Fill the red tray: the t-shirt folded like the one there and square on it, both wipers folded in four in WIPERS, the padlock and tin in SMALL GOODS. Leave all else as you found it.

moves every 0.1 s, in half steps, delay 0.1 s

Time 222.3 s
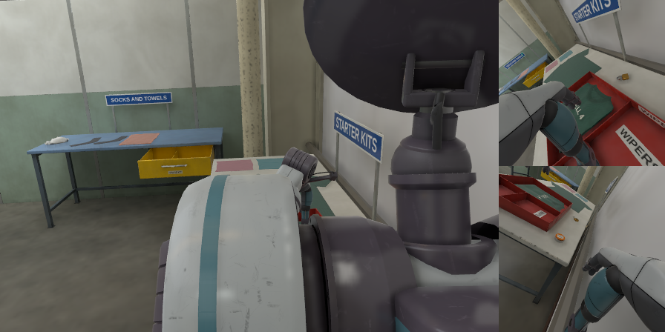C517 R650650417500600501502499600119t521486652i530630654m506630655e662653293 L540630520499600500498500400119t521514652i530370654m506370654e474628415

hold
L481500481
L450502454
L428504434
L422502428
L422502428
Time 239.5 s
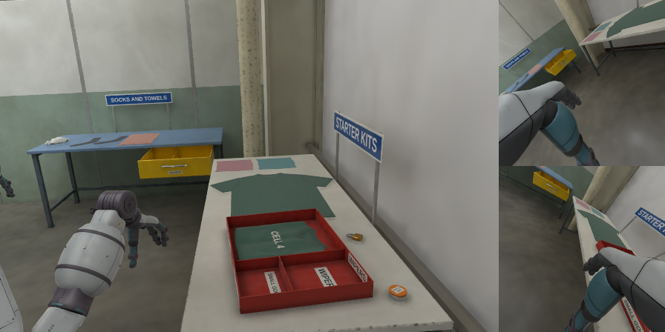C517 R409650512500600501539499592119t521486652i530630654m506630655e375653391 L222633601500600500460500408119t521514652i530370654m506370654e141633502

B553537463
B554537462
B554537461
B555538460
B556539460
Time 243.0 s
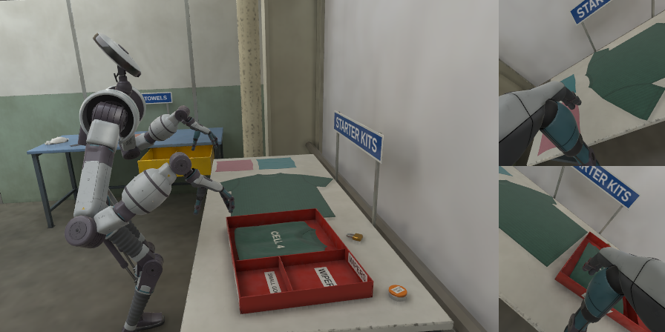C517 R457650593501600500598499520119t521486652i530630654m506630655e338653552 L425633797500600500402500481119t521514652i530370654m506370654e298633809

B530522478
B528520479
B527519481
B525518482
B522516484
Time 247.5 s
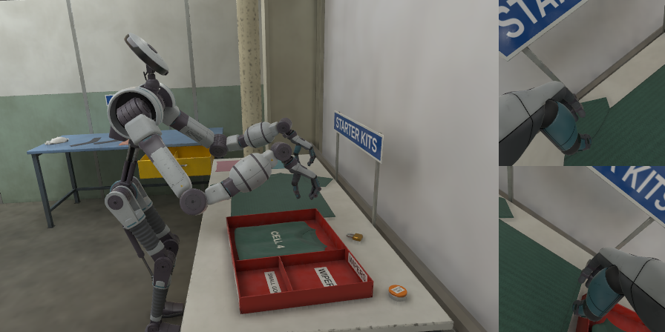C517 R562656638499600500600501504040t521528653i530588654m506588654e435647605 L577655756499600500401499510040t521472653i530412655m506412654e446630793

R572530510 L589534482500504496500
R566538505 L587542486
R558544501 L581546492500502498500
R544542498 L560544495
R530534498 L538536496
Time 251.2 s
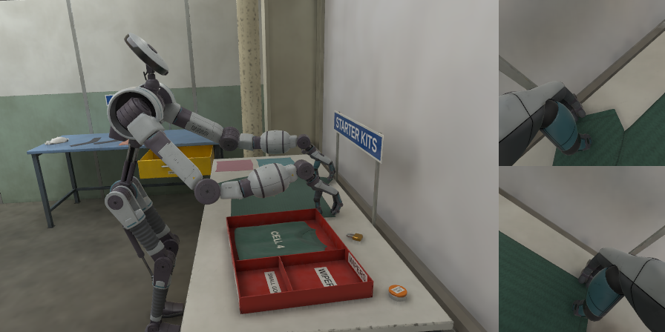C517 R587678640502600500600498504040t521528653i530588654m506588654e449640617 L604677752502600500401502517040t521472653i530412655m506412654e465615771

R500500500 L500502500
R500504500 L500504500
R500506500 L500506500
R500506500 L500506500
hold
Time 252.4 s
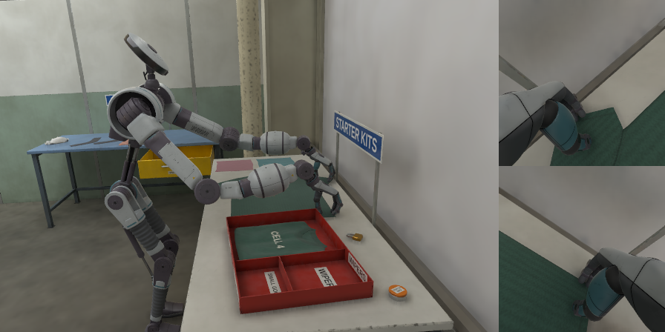C517 R587678640502600500600498504040t521528653i530588654m506588654e449640617 L603679752502600500401502517040t521472653i530412655m506412654e465616771

hold
hold
L500504500
L500508500
hold
Rt500499501i501501501
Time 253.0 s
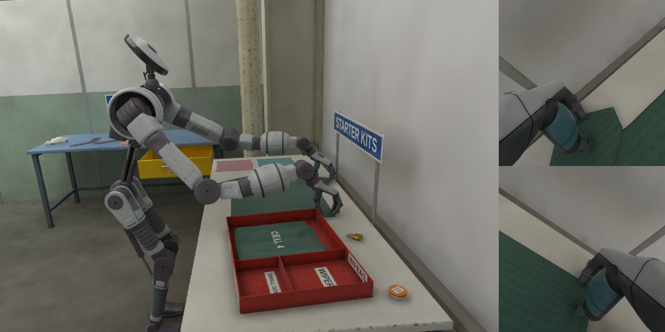C517 R587678640502600500600498504040t521528653i530588654m506588654e449640617 L603680752502600500401502517040t521472653i530412655m506412654e465616770

hold
Rm499500500 L502506500t500501500
hold
Rm500499500
Rt500502500i500498500 Li500502499m500501500
R498506500m501498500 L498506500t500499500
R496506500t500503499i499496499m500499500 L496506500t501490498i500507498m500503499
R496506500t500504499i499496499m500496500 L494506502t502481496i500512497m500506498
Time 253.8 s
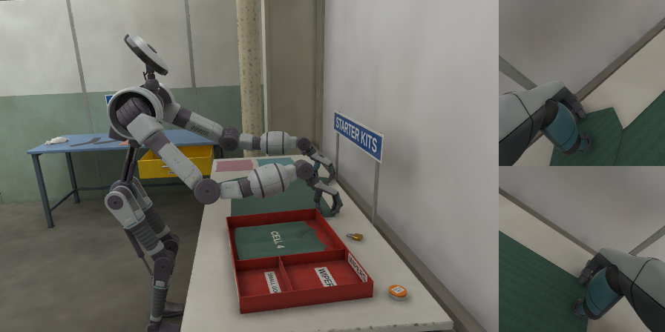C517 R586678640502600500600498504038t521529654i530587655m506588654e449640617 L603680752502600500401502517038t521472653i530414654m506412654e465615770

R494506500t501509498i499493498m500498499 L494506502t503474493i500517496m500509497
R494506500t502518496i500488497m500495498 L496504502t502479494i500514497m500508498
R494506500t503526492i500484495m500493497 L496502502t501486496i500510498m500507499
R494504498t502523493i500486496m500493498 L496500502t500492498i500507499m500505500
R494502498i500490498m500494499 L494500500t500491498i500508498m500505500
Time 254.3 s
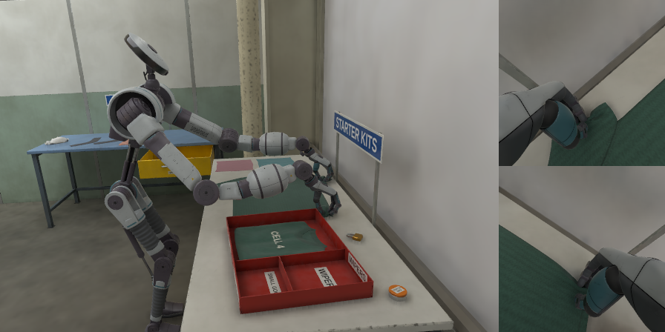C517 R585678640502600500600498504012t523546650i530574652m506582652e447642616 L602680752502600500401502517003t524449648i530429651m506423652e463618772

R494500500i500492498m500496500 L494500500t500489496i500510497m500505499
R494502500t501510497i500490498m500496500 L494504500t501488496i499511496m500505499
R494502500t501512496i500489497m500496500 L494502502t501487495i499513496m500505499
R494502500t501513496i499488497m500496500 L494502502
R494502500t501514495i499487496m500496499 L494502502t501487495i500514496m500503500
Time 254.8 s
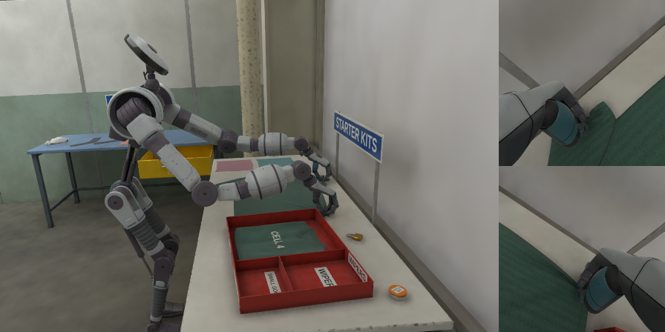C517 R583678640502600500600498504000t523553649i530572653m506574652e446642616 L600680753502600500401502517000t523447649i529429652m506430651e462620773

R496502500t501515494i499486495m500496499 L494502500t501485495i500515495m500503500
R496504500i500485495m500496499 L494504500
R494504500t502516494 L496504502t501484494i499515494m500503499
L496504502t502483493i499516494m500504499
Ri499484494m501497499
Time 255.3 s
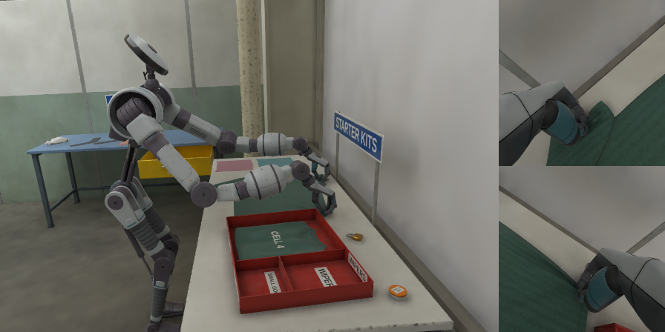C517 R582678640502600500600498504000t523553649i530571653m506570651e445643615 L599680753502600500401502517000t523447650i530429653m506432651e460621774

Rt502517493i499483494m501496499 Li500517494
Li500517494
Lt502482493m500503499
Rt502518493 Li500517493
Ri500483493 Lm501503499
Lt502481492i499518493m501504499
Rt502519492i500482493m500496499
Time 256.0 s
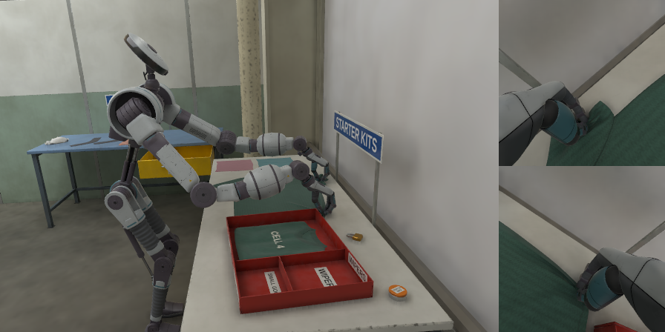C517 R582678640502600500600498504000t522553650i530571654m507569652e444643615 L598680753502600500401502517000t523448650i531431654m506434652e460622775

hold
Lt502480492
R498500500500500500500 L498488502500498498500i500518493m500504498
R496492500500500496500 L490466501500496496500
R494486500500500494500 L482450501498496492500
R492482500500500494500 L476442499498496492500t502479492i499518493m500505498e470520535
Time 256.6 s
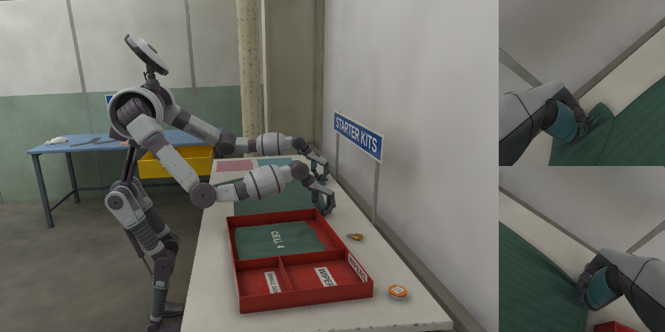C517 R581678640503600500600497504000t522553650i531571654m506568652e444644615 L598677753503600500401503515000t522448651i530431654m506434652e458624777

R490480499500500494500i498482493 L470448498500496492500
R490482499500500494500 L468448496500496492500
R488488499500500496500 L462458498500496494500t503478490i498519492m501506497
R488486499500500494500t503519492m500496499 L460456498498496494500
R486484499500500494500 L456458498498496494500
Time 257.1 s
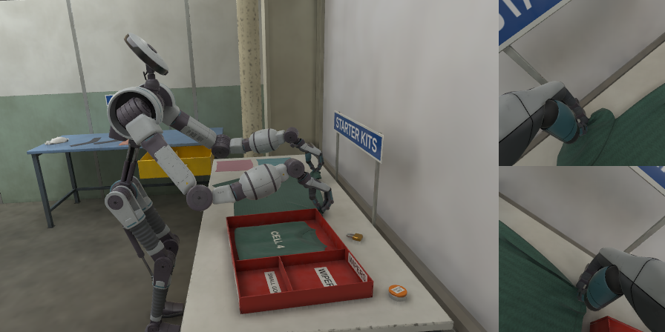C517 R579673640508600500600492504000t521553650i529571654m506568652e440646613 L590663752512599500401511511000t522448651i530432655m506434653e450630785

R484486499500500494500 L452462498498496494500t503478491
R484488499500500494500t503520492i500481493 L450466497500496492500
R484490499500500494500 L448470499500494492500
R484492499500500496500m500496498 L446476497500494494500i500520492
R482492499500500496500t503521491i499481492 L444480497500496494500m500507497
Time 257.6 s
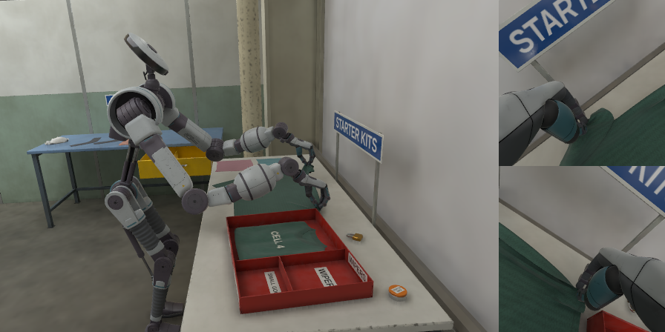C517 R575669639514599501599486504000t521553651i530570655m506567652e435649611 L578652752519598500402519507000t521447651i529431655m506434653e439638791

R482492499500500494500m500495498 L442486497500496494500
R480496499500500494500 L440492497498496494500
R482496499500500494500 L440494497498496494500t504477490
R482496499500500494500 L442498497500496492500e449524519
R482502501500500496500 L442506497500496492500e447524517
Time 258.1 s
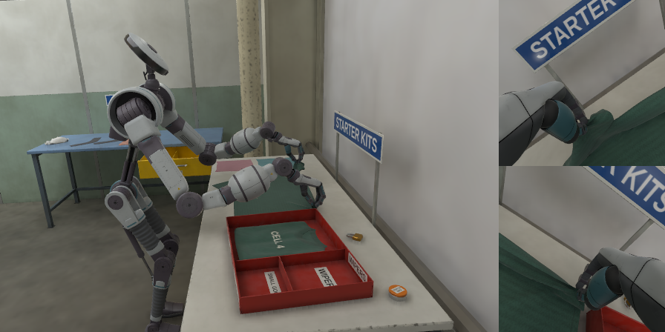C517 R571667639520598501598480504000t521553651i530570655m506567652e429652609 L563648751526597500403526503000t521448652i529432655m505434653e427645796

R482502501500500496500 L442512497500496494500e445526513
R482502501500500494500 L444516497500494494500e443528509
R482504499500500494500 L446522497500494494500
R488504499500500496500 L462518498500498496500
L484506499500500498500
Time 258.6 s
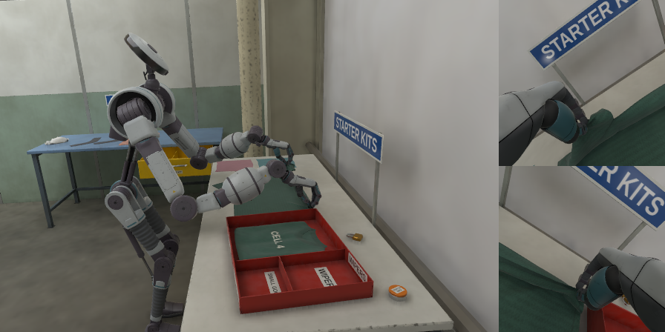C517 R566667639524597501597475504000t521553651i530570655m506567652e422656607 L548651751533594502406533498000t521448652i529432655m505434653e412652799

hold
hold
hold
hold
hold
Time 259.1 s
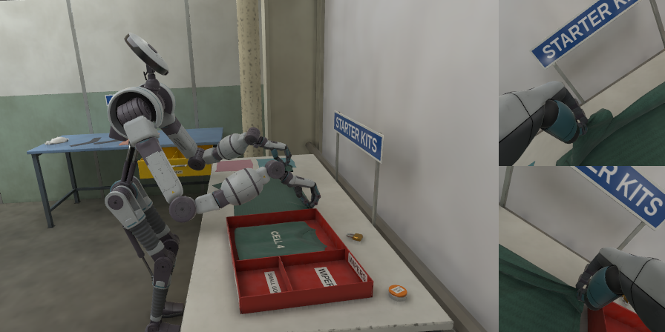C517 R566667639525597501597475504000t521553651i530570655m506567652e421656607 L546652751534594502406534498000t521448652i529432655m505434653e409653800

hold
hold
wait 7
R496502500 L492504504500498498500
R494504498500500498500 L482508507
R488504497 L471512511498498496500
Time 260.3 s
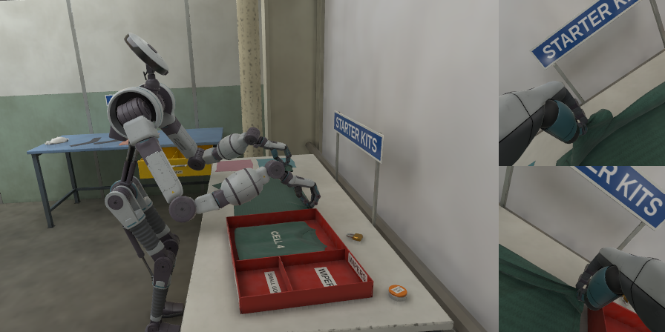C517 R565667639525597501597475504000t521553651i530570655m506567652e421656607 L545652751534594502406534498000t521448652i529432655m505434653e409654800

R486504497500500496500 L467514512498498494500
R484506497498500496500 L463520512498498492500
R484508497498500496500 L463522510500496492500
R484506497500500496500 L464522508500496494500
R484508497 L466524506500496496500
